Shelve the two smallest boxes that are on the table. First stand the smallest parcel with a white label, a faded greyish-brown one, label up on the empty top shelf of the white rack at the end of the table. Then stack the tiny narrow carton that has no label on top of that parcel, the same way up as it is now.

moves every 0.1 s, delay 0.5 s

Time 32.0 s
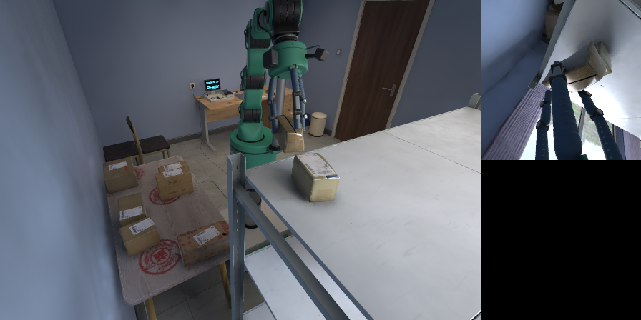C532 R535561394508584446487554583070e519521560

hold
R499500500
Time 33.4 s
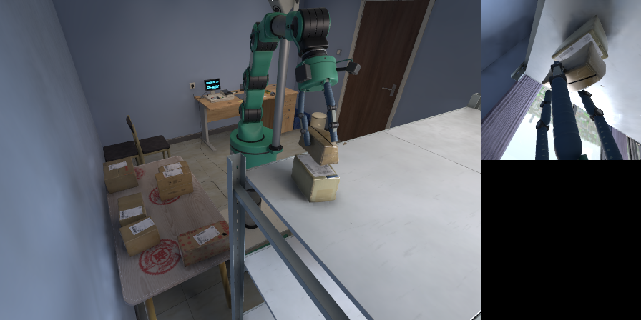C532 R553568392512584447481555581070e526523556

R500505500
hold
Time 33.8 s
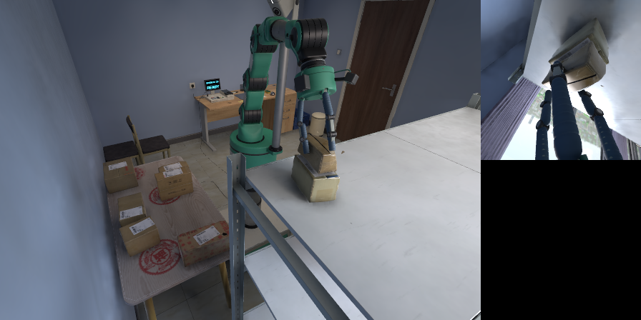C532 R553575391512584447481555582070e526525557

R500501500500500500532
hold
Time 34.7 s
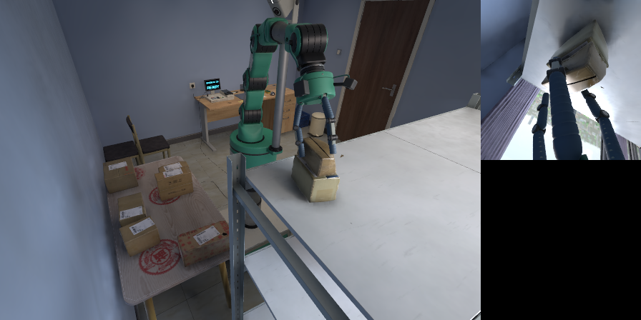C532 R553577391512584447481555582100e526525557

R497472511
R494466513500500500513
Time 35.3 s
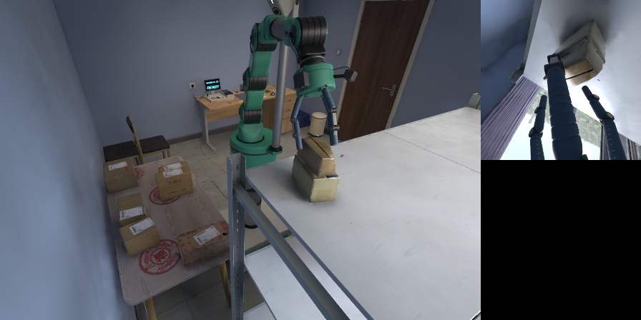C532 R553571394512584447481555582102e526524558

R481485502
R488491501
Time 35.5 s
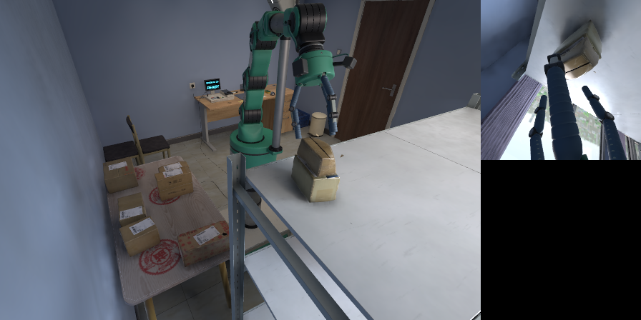C532 R551563396512584446481555581102e525523560

R495495500
hold
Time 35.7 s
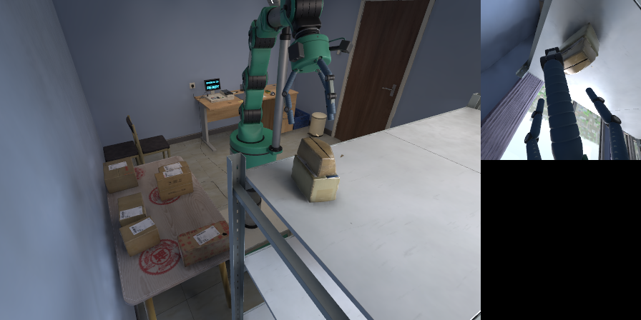C532 R548555399512583446481555581126e524521562

R500500500
hold
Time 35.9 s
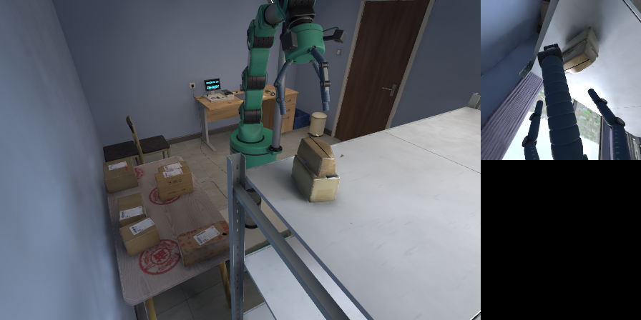C532 R543551400513584447481555582128e522521562

hold
R500500500
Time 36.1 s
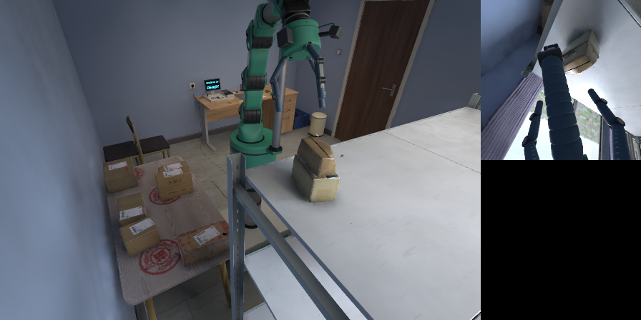C532 R541549400513584447481554582128e521521562

hold
hold
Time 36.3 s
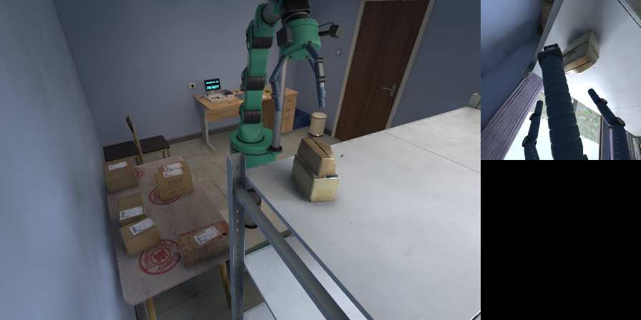C532 R541549400513584447481554582128e521522562

hold
hold
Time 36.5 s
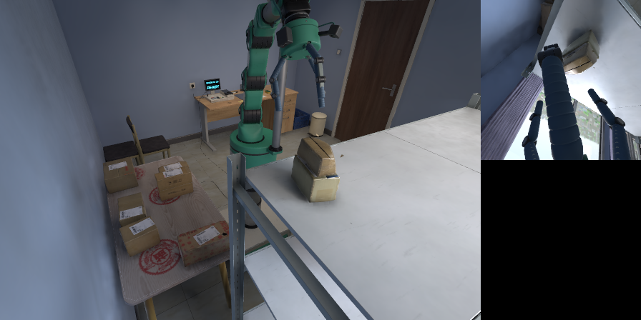C532 R541549400513584447481554582128e521522562

hold
hold
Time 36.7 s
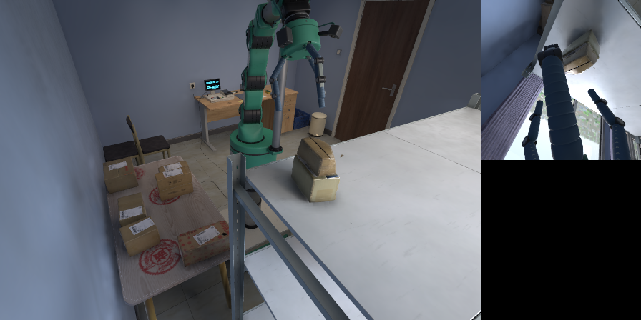C532 R541549400512584447481554582128e521522562

hold
hold
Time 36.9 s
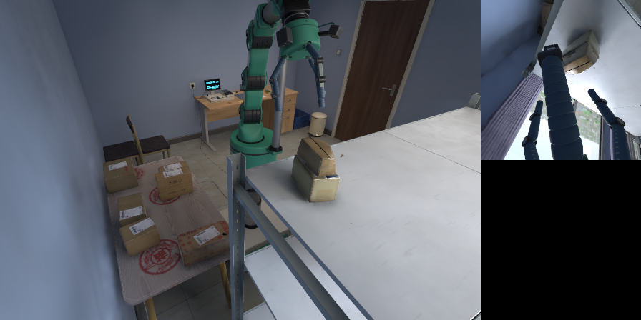C532 R541549400512584447481554582128e521522562

hold
hold
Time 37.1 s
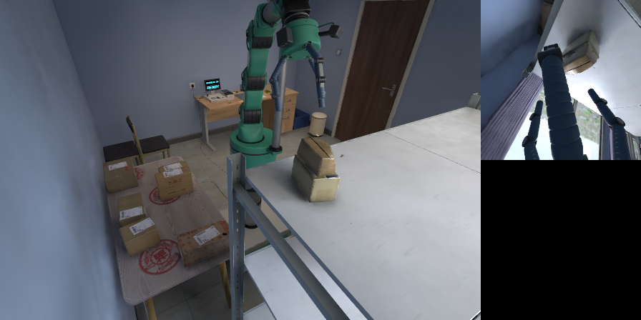C532 R541549400512584447481554582128e521522562

hold
hold
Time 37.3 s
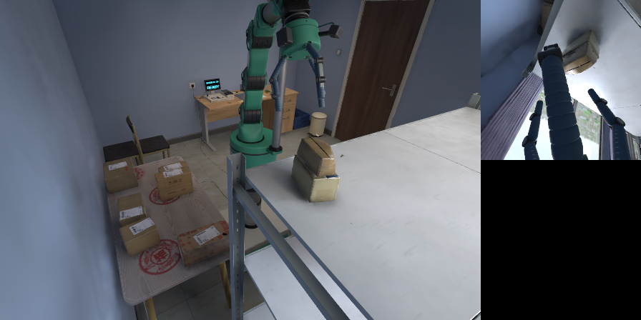C532 R541549400512584447481554582128e521522562

hold
hold
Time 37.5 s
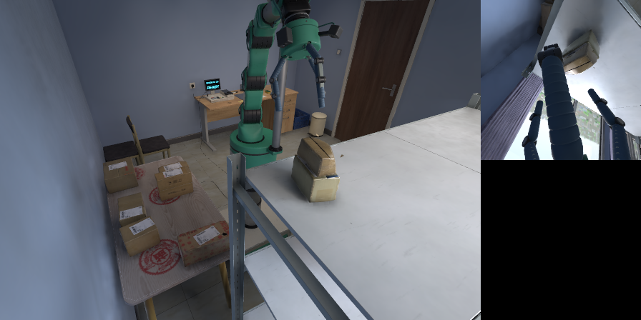C532 R541549400512584447481554582128e521522562

done
